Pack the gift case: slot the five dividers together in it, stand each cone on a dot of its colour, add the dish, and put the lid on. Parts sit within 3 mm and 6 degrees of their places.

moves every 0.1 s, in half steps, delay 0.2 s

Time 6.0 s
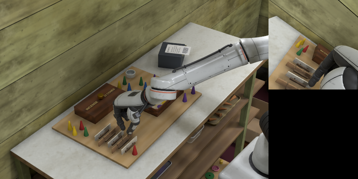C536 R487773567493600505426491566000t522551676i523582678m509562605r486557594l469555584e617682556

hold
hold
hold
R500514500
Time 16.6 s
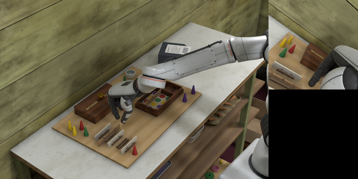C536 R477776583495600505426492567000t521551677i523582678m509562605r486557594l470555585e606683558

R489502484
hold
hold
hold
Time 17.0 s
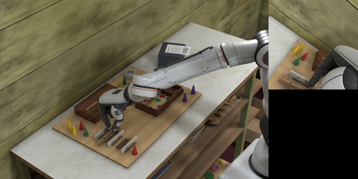C536 R472776576494600506426492566000t521551677i523582678m509562605r486557594l470555585e603684557

hold
hold
R503500502
hold
hold
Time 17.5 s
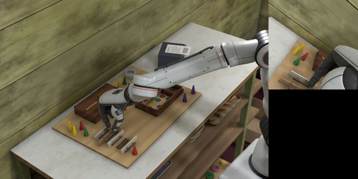C536 R472776577493600505426492566000t521551677i523582678m509562605r486557594l470555585e603684557

hold
R502514501
R502526501
R502530501500502500500
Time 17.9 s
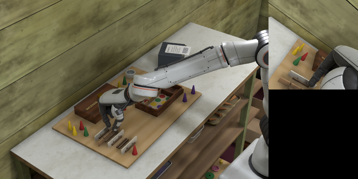C536 R472777577493600505426492566000t521551677i523582678m509562605r486557594l470555585e603684557

R503524499
R504516500
hold
R502502501
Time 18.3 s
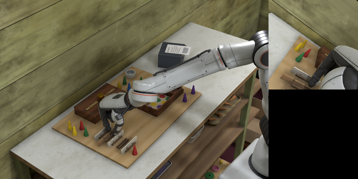C536 R472782577494600505426492567000t521551677i523582678m509562605r486557594l470555585e601685557

hold
hold
hold
Rt500506500i500497501
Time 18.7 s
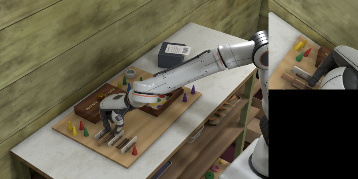C536 R472783577494600505426492567000t521551677i523582678m509562605r486557594l470555585e601685557

R502502501
Rt500506499i501495500
Rt500502499i501494499
Rt501506498i501495498m500500499r500500499l500500499
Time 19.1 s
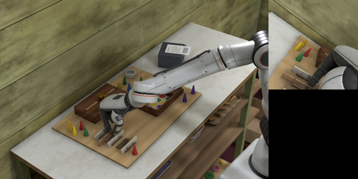C536 R472783577494600505426492567000t521554677i523579679m509562605r486557594l470555585e601685557

Rt501508498i501494498m500499495r500500496l501500496
hold
R502500501m500500495r500500496l501501496
R502484501m500500495r499500496l501501496
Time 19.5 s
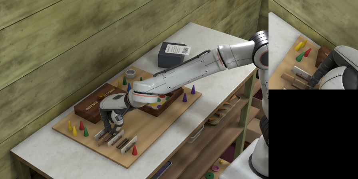C536 R472783577494600505426492567000t521556677i523576678m509561601r486557590l470555581e601685557

R506466506r499500496
R522454525m500500496r500501496l500501497
R542452547501500498500m500500496r500501496l500501497
R558466566
